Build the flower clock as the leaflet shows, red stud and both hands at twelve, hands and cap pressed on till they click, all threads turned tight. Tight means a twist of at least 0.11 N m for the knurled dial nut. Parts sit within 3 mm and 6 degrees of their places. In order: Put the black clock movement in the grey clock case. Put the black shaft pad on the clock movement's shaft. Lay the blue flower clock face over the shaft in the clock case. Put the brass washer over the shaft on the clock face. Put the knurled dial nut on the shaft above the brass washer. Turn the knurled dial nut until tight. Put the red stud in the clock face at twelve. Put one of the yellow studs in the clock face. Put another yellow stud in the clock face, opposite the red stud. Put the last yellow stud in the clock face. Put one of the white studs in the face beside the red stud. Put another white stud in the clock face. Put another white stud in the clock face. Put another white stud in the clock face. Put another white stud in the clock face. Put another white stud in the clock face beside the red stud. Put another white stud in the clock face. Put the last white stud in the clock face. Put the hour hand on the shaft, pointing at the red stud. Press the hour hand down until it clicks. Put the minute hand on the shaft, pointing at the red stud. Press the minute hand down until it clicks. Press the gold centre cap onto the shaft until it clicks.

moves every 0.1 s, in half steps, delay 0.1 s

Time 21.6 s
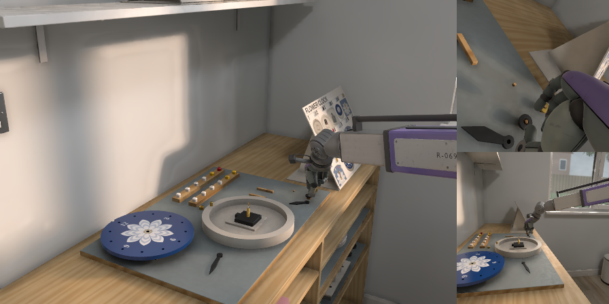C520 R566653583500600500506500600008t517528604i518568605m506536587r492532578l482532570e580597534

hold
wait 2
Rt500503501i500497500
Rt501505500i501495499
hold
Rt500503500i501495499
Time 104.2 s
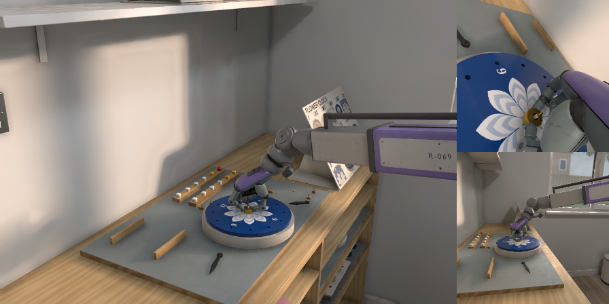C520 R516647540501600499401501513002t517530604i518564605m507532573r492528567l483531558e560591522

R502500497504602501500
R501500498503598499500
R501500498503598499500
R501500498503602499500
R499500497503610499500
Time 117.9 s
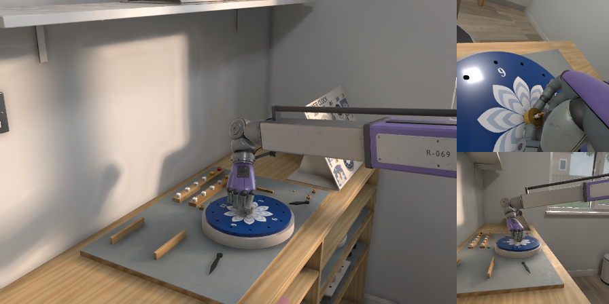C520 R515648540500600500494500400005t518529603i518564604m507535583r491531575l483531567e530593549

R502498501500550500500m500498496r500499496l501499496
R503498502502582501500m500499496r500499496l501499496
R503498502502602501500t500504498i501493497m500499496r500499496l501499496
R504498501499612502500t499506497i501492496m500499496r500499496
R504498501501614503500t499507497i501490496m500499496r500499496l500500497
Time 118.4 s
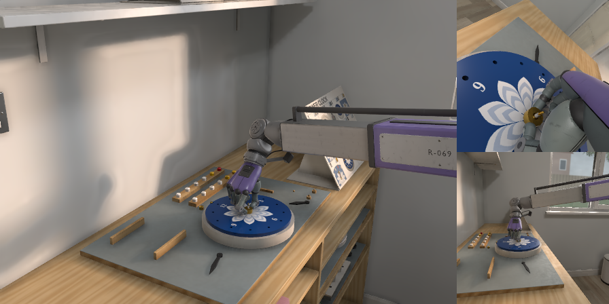C520 R515648540501600501436501423004t519530604i518565605m507533577r492529570l484530560e543592545

R504498501501616503500t500509496i502489495m500499496r500499496
R504498501502614501500t500510495i502488494m500500496r500500496
R504498501502614501500t500511495i502488493l500501499
R504498498503612502500t501514494i503485492m500501498r500500497
R504498498503608502500m500501498r500500497
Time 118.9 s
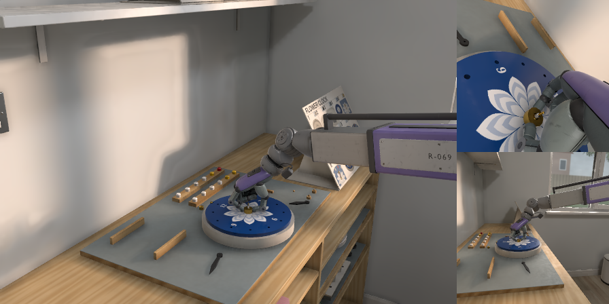C520 R516648540501600499401501514003t518530604i518565604m507532571r492528566l483531557e559592524

R504498498503604502500
R502500497503598499500
R502500497503596499500
R501498498503598499500
R501498498503606499500
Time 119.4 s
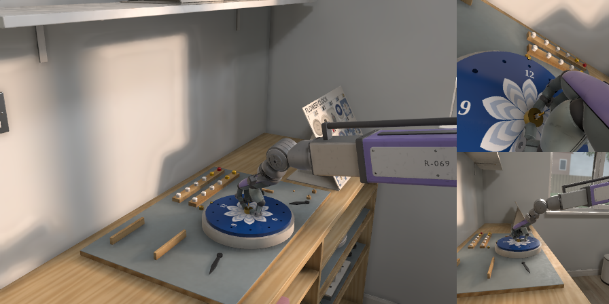C520 R517648540500600499450501586002t518531604i518564604m507533570r492528565l483531556e554591504

R501498498503612499500
R501498498504616498500
R501498498502616497500
R498500499501614498500
R498500499499616497500
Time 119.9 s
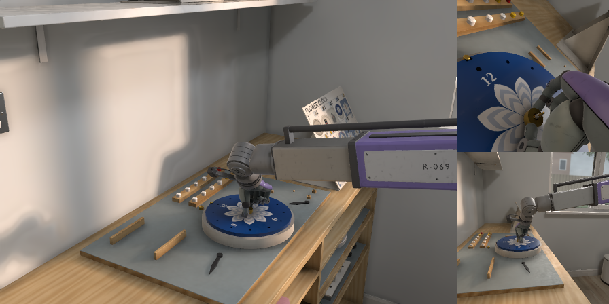C520 R517648539499600500545501589003t516531604i518564604m507533570r492528565l483531556e531592498

R498500499499616497500
R497498501499608497500
R500498500498590496500
R500498500497564498500t507514493i502487494r500501498
R502500501498532499500
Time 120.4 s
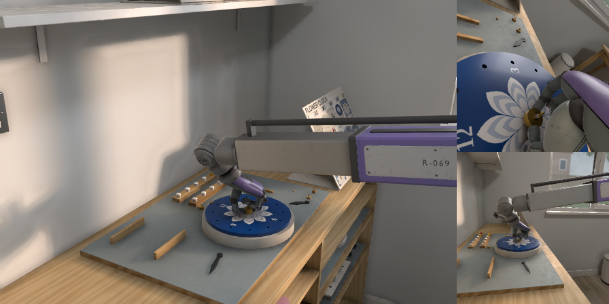C520 R516648538500600500598500520001t512531604i519563604m507533570r492528565l483531556e511593514

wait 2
Rt506511494i502490495
Rt503504498i501496498r500500499
Rt500499500i500501500r500499500l501500500
Rr499500500l501500500
R501500506t501498500r500500499l499500500
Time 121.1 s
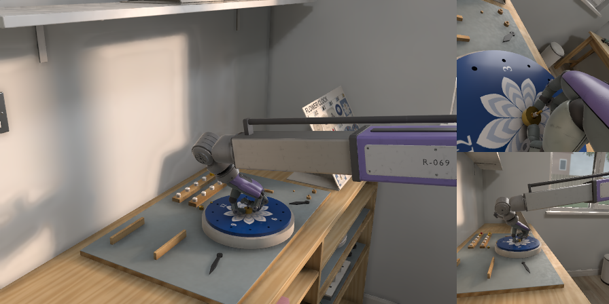C520 R516648538500600500599500512001t513532604i518564605m507533570r492529564l483531556e510593517

Ri500501500r500501500l499500500
Rt501497500i500502500
Rt501494500i499506500m500500504r500500503l500500502
Rt503493500i499506501m500502509r500501507l501499506
Rt504496500i499506501r499501508l500500510
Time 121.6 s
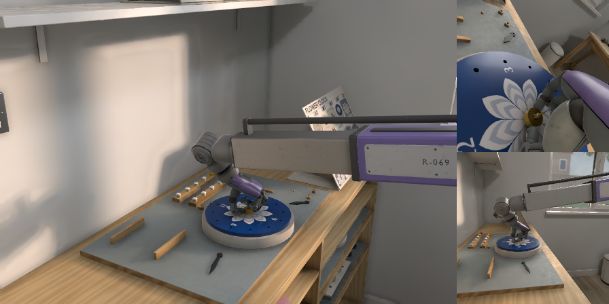C520 R516648539500600500599500512007t513528604i518567604m507533571r492529565l482531556e509593518

R503498499500496500500t503500500m500503509r499502509l500501507
R503498499500468500500m500501503r499501507l500501505
R503500499500434500500i499502501m500501503r500501503
R506500499500414500500m499501503r500501502l500501505
R504500501500410500500
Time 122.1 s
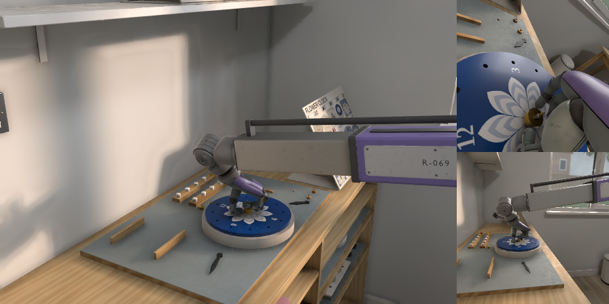C520 R516648539500600500594500534014t517525604i517572605m507535581r491531577l482531566e512593512

R504500501500408500500i500500501m500501503r500500501l500501502
R503498502502412501500l500501502
R502498501502442501500m500500502
R502500501501474503500i500499501
Ri500498501m500500502l500500501
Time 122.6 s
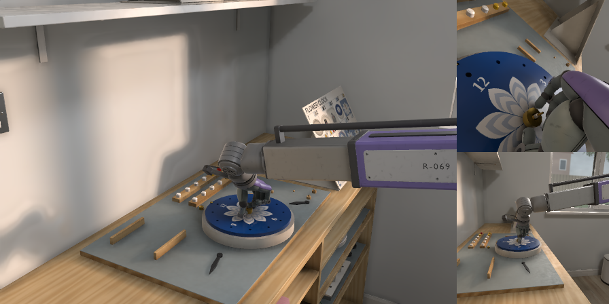C520 R517647539501600500548499588014t517525604i517572606m507536585r491531578l482532570e527592500

hold
R501500498t500501500i500498500
Rt501505500i501495499
Ri501494499
Ri501494499
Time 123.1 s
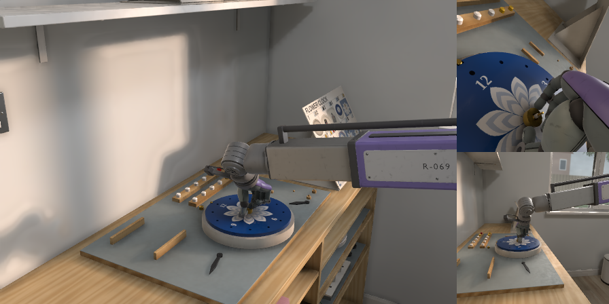C520 R517648539500600500545500589010t517527604i517569606m507536587r491531578l482532570e528592499

Ri501495499
Rt500500499i501497499
Rt500507496i501491495m500499497r500499496l501499497
Rt501514493i503485491m500498496
R500498500500504500500t501515493i503484490m500498496r500499496l502499496
R501498498500522500500t502517492i504482490m500498496r500499496l502500496
R501498498500544500500m500498496r500499496l502500496
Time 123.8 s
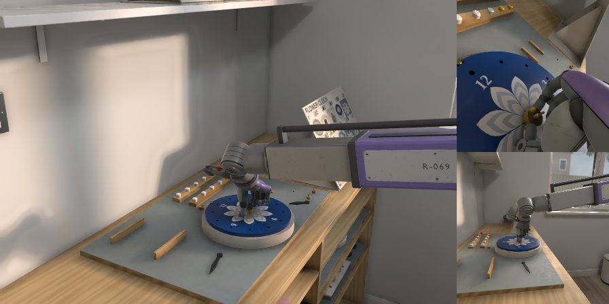C520 R517648539500600500548500588005t517530604i518564604m507534583r492530575l483531566e528592499

R500498500500564500500m500499496r500499496l501499496
R499498502501576498500m500499496r500499496l501499496
R499498502499578497500m500499496r500499496l500499496
R499500502498574499500t505517491i503485491m500499496r500499496
R499500502500570500500m500499496r500499496l500500498
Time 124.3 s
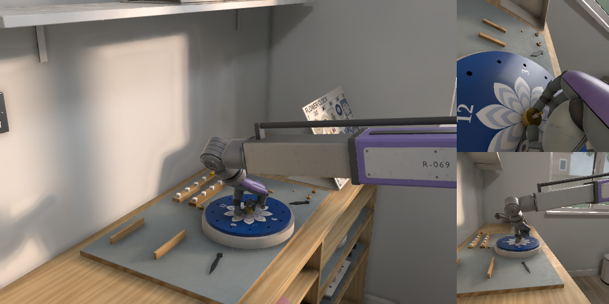C520 R517648539500600500589500546002t514531604i518563604m507532577r492529569l483530560e516592507

R499500502501562498500t507516491m500499496r500500496
R499500504499540497500
Rt509516491i496484490m500500497r500500497l500501499
hold
hold
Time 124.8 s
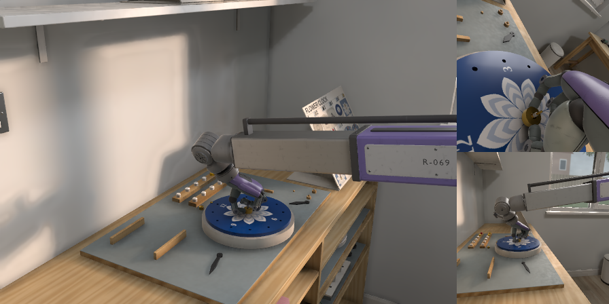C520 R516647538500600500599500512000t512532604i523563605m507531571r492528566l483531557e509593517

Rt509514493i500485491m500501499
Rt503505497i501494497m500501500
Rt499500500i502500500m500500501r500500501
Rt499499500i502500500
Ri501500500
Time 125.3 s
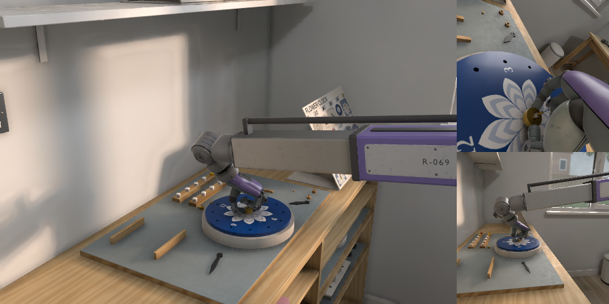C520 R516647539500600500599500513002t511532604i521565605m507532571r492528566l483531557e509593517

Rt501498500i501501500
Rt501497500i501503500
Rt501493499i499506500m500500504r500500503l500500504
Rt504494500i498507501m500502509l500500505
Rt504497500i496506501m500502510r499502506l500501509
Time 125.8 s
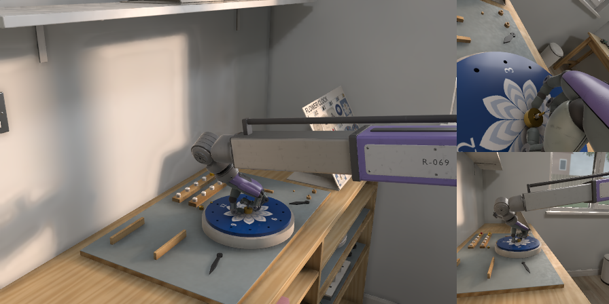C520 R516648539501600500599499512009t512526604i522569605m507532574r492528568l483531559e509593518

R503498499500496500500t504500500m500503509r499502506l500500507
R503498499499462502500i495503500m499503507r500501505l500500506
R503500499499422502500r500501503l500501506
R504500501502400501500i497500500r500501503l500501504
R504498501502398501500
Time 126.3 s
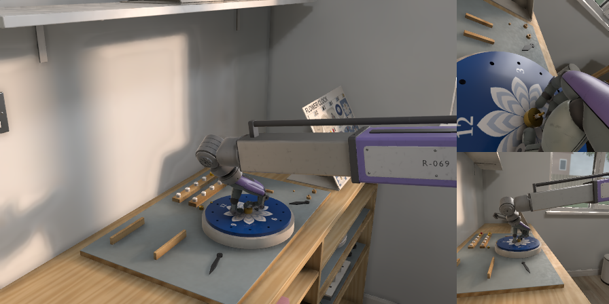C520 R516648539500600499589500546015t517525604i517573605m506536586r492530576l482531568e512593512

R503498499502430501500i498498500l500501502
R503498499502470501500i498498500
hold
Ri498498500
Rt500501500i499498500
Rt501504500i501495500
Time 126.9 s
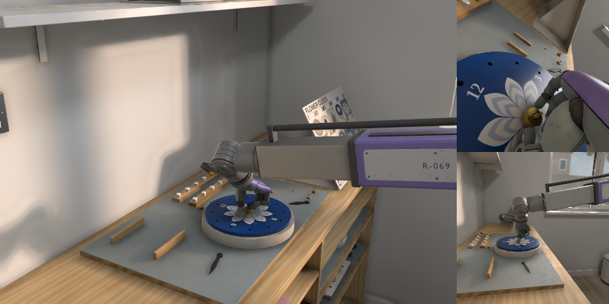C520 R517647539500600500563500578014t517525604i517572606m506536586r491531578l482532570e523592502

R502500501i501495500
Rt501504500i501495499
Rt500502500i500495499
Rt500497500i501495499
Rt500499499i500498499
Rt501509496i502491495m500499498r500499497l501500498
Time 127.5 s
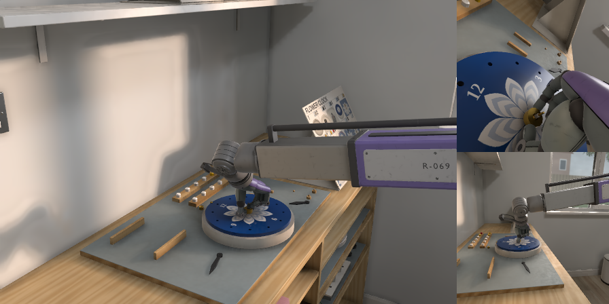C520 R517648539500600500563500577008t517527604i518565605m506536586r491531578l482532570e523592502

Rt501516493i503484491m501498496r500499496l501499496
Rt501512495i502487493m501498496r500499496l502499496
R502498501500502500500t501507497i501492496m500498496r500499496l502499496
R501498498500522500500t501509496i502491495m500498496r500499496l501499496
R501498498500542500500t501511495i502488494m500499496r500499496l501499496
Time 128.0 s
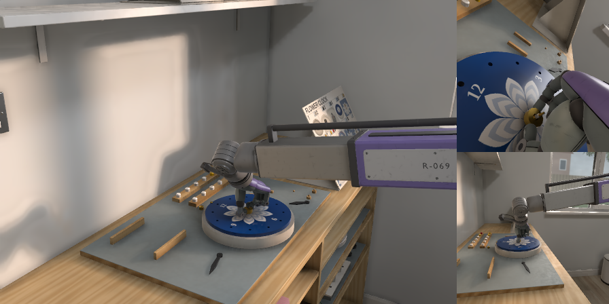C520 R516648539500600500565500576004t517530604i518564604m507533581r492530574l484531565e523592502

R500498500500544500500t502513494i503486492m500499496r500499496l501499496
R502498501500536500500t504514493i503483490m500499496r500499496l501500497
R502500501500544500500t504516491i503482488m500499496r500499496l500500498
R502500501498560499500t505517491i502481488m500499496r500499496l500500498
R499500502499564497500t505518490m500500497r500499496
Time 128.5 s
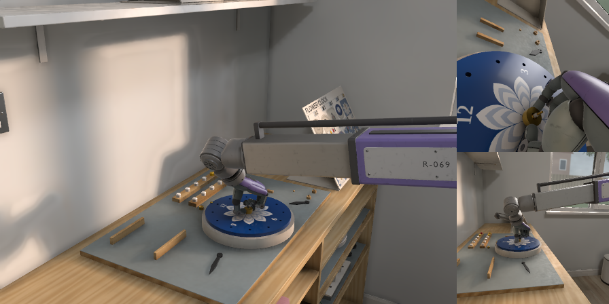C520 R516648538499600500589501545002t515530604i519563604m507532575r492528569l484530559e515592508

R498500503499558497500i502483489m500500497r500500496l500501499
R498498503500538500500
R501498503500516500500
Rt510517490m500501498r500501498
hold
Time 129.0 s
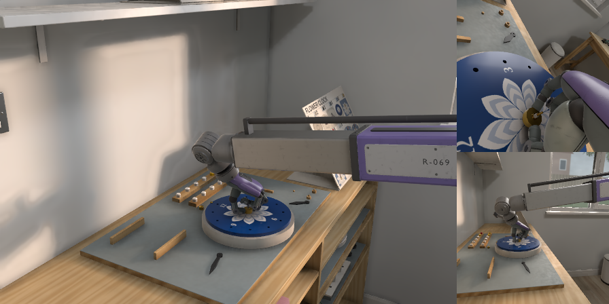C520 R516647538500600500599500513001t511532604i520563604m507532571r492528565l483531557e510593517

Rt509515493i501485492l501500500
Rt504505497i500494497m500500501r500500499l501500500
Rt500499500i500500499r500499500l500500501
Ri500500499m500499501l500500501
Rt500498500i500501500
hold
Rt500497500i500502500
Rt501494500i499505501m500501504r500500503l500500502
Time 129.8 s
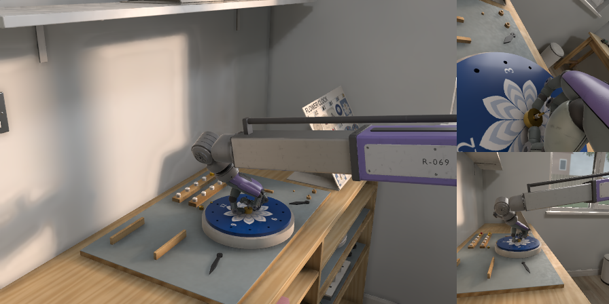C520 R516647539500600500599500512003t511530604i520565604m507532571r492528566l483531557e509593518

Rt504495500i498505501m500502509r500500504l500499505
Rt505498500m500503510r499502507l499501507
Ri498501500m500503509l500500505
R503490499m500503507r499501504l500502508
R503480499t501500500r500501503
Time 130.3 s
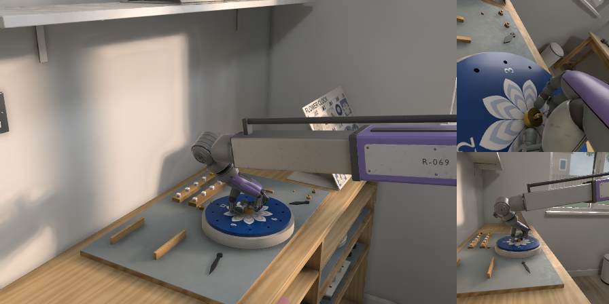C520 R516648539500600500599500512012t516525604i518570605m507534581r492529572l482531563e509593517

R502472501m499501503r500501503l500501506
R502466501t501500500r500501502l500501502
R503462499r500501501l500501502
R503462499m500500501
R503462499
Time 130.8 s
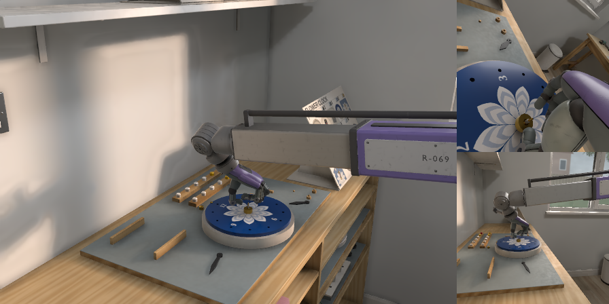C520 R516641539500600500599500512013t517525604i517570605m506536586r491531578l482532569e509587517

R502462501l500500501
R502474501
hold
R501498498
hold
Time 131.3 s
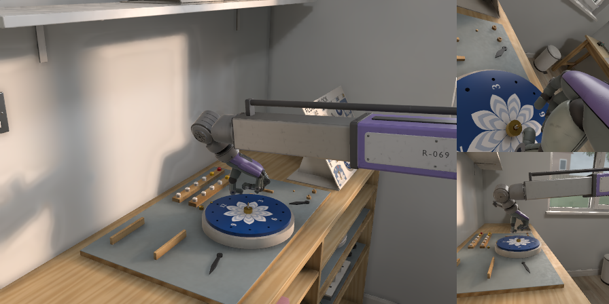C520 R516634539500600500599500512013t517525604i517570605m506536587r492531578l482532570e510581517

hold
hold
B502498500
B511491500
B523481500
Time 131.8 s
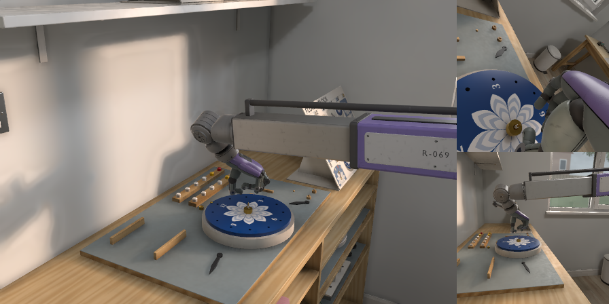C520 R516634539500600500599500512013t517525604i517570605m506536587r492531578l482532570e509581518

B534472499
B541466499
R501500503 B543465499
B540467500
B534472500
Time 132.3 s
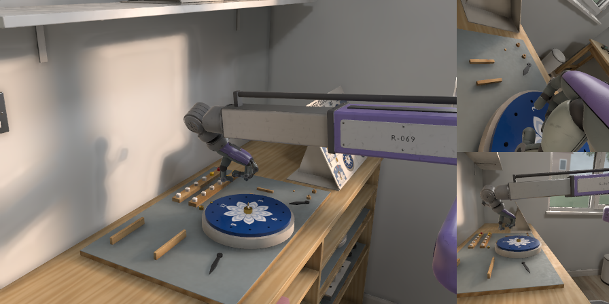C520 R509634564500600500599500512013t517525604i517570605m506536587r492531578l482532570e503581539

B523481500
B511491499
hold
hold
hold
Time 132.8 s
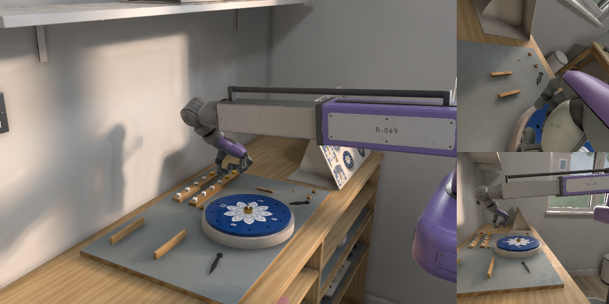C520 R506634573500600500599500512013t517525604i517570605m506536587r492531578l482532570e500581552

hold
hold
hold
hold
R499498516500498500500t500504500i500497500
R496498536500492500500t500505500i500495500
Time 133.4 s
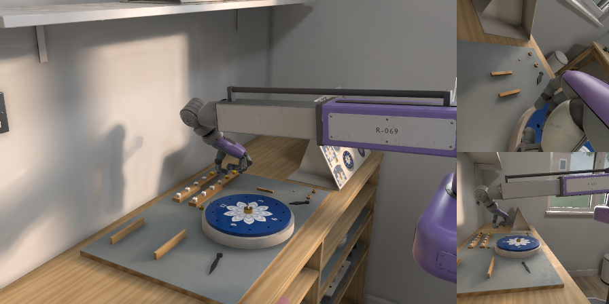C520 R506634574500600500599500512013t517525604i517570605m506536587r492531578l482532570e499581552

R491500557500480500500
R489500574500464500500i501496500
R486502594502442501500t500502500
R484502607502422501500t500498499i500499499
R484504607502412501500t501502498i501495497m500500498r500500498l501500499
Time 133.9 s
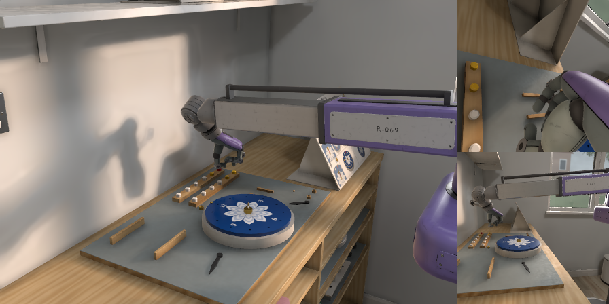C520 R503635593500600500590500543004t517531604i518565605m506536587r492531578l482532570e498581561

R485506603502408501500t501500500i500500499m500501500r499500500l500500501
R484508597502406501500t500501500i500499500l500500501
R485510591502408504500t500500501i499502502m500500501
R488514588502408504500
R490518584502410504500i500501500r501500499
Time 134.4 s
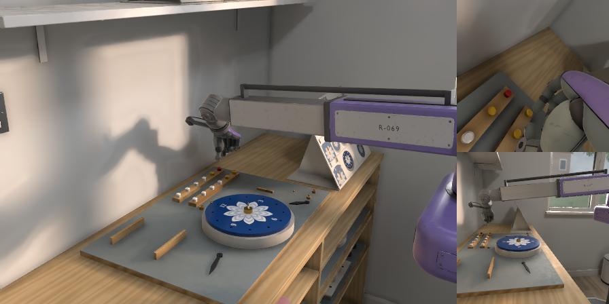C520 R498637618501600498530501595004t518531604i518564605m506536587r491531579l481532570e509583572

R491524571503420502500
R494530556503434502500
R497532534502458504500
R499530516502480504500
R502520504501494503500
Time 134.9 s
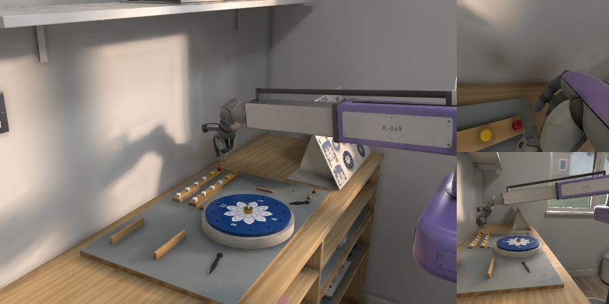C520 R495645633501600500474501597004t518531604i518564604m506536587r492532578l482532571e522590588

hold
hold
hold
R501498498
R501502498
R501516498
